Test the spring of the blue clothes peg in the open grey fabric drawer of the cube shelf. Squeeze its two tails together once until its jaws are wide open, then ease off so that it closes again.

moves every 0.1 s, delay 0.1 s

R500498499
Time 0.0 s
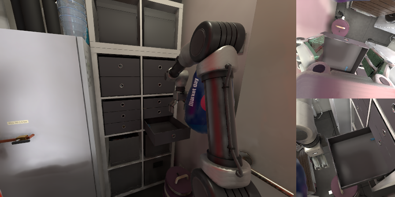C512 R555559426500600500405500468112

R496499501501500500500
R489500504502499500500
R480501509504498500500
R473503514506498501460
R467508520508498502460
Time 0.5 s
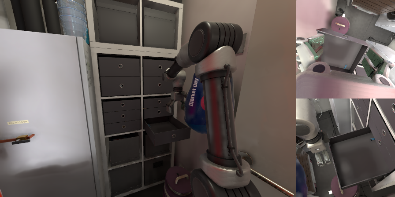C512 R550559429500600503406501467110

R463514526511498503460
R462519530514499504461
R463522531515500505500
R466525531516500506500
R469528532517500507500
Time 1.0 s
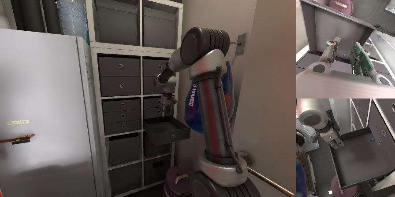C512 R532569443494597523406502465040

R472529532518500507500
R474531533518500507500
R476531533517501507500
R477532533517501508500
R479533533517500507500
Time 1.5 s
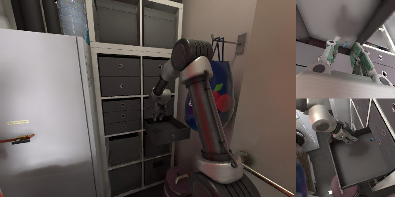C512 R518588461484586549406501467040

R481533534516499506500
R483532533514499505500
R485529531513499505500
R488525526511500504500
R490521522508500503500
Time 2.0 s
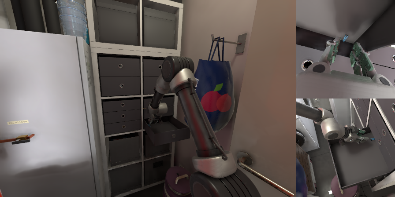C512 R509604478475570567406500466040

R493516518505500502500
R495512514504500501500
R496507509
R497504506
hold
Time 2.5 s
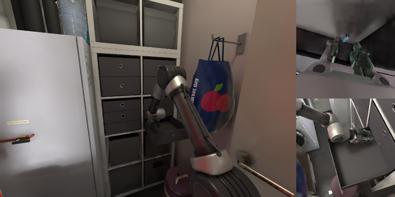C512 R506612486474564572406500466040

hold
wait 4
R500497499
R500496498
hold
hold
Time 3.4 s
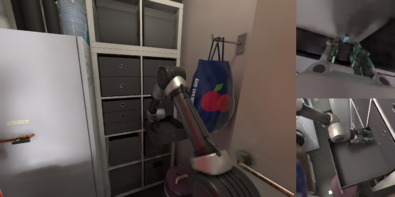C512 R506612486474564572406500466040

hold
R499502503
R498506507
R496510511
R496511512
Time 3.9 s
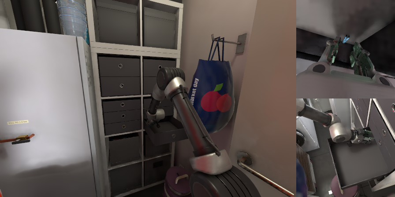C512 R505614488474564572406500466040

R496511512
R497509510
R497506507
R498504504
hold
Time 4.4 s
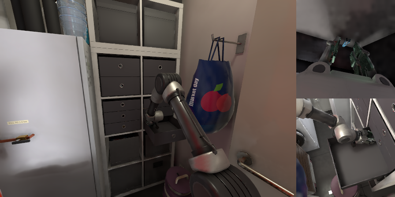C512 R504619493474564572406500466040

hold
hold
R500498499500500500460
hold
hold
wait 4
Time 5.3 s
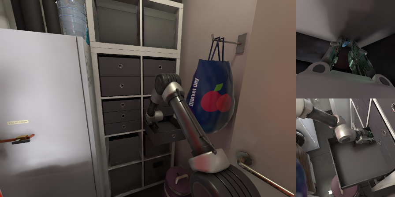C512 R503619494474564572406500466017

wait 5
R500498499500500500510
R500498499500500500505
hold
hold
hold
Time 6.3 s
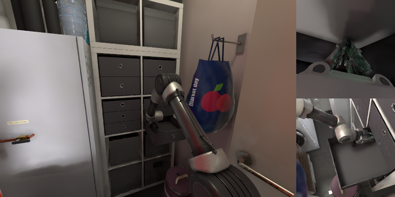C512 R503619494474564572406500466007

hold
R500499499500500500514
hold
hold
hold
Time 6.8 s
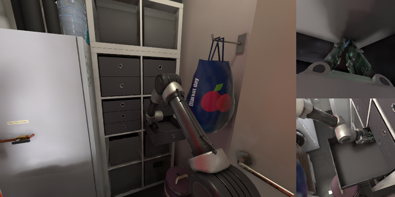C512 R504619494474564572406500466022

hold
hold
R501496497500500500510
R502492492
R505484485501500500500
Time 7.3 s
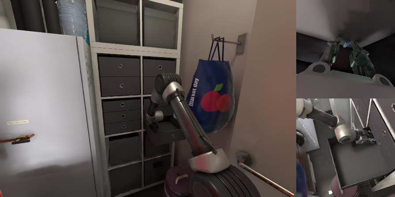C512 R504619493474565572406500466036

R507476479
R510470474501500500500
R511465472501500501500
R512461471
R512459472
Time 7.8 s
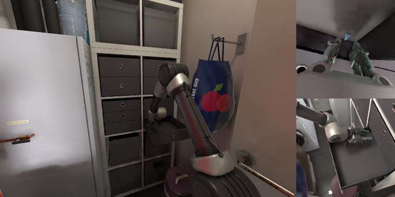C512 R508606482473563573406500466036

R511461476501501500540
R509466480501501500540
R506474485500500500540
R504481490500500500540
R503489494500500500540
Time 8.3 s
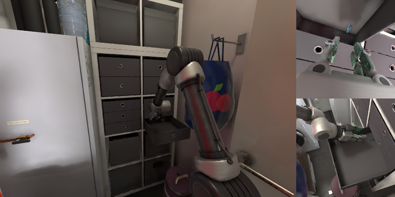C512 R513590472474562573406500466055

R501494497500500500540
R500497499500500500536
hold
hold
hold
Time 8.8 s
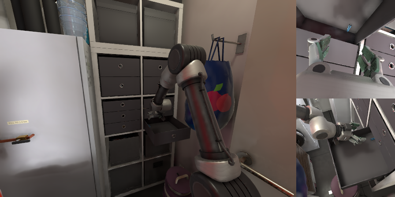C512 R513588471474562574406500466100

hold
hold
hold
hold
hold
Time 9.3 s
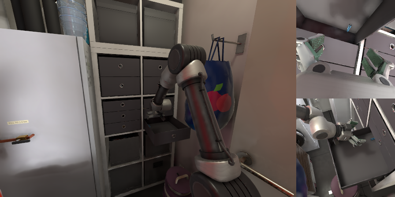C512 R513588471474562574406500466112

hold
hold
hold
hold
hold
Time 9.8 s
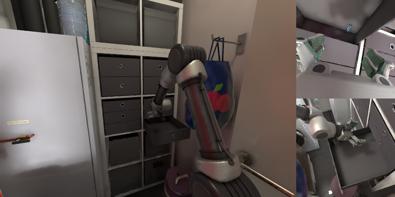C512 R513588471474562574406500466112

done
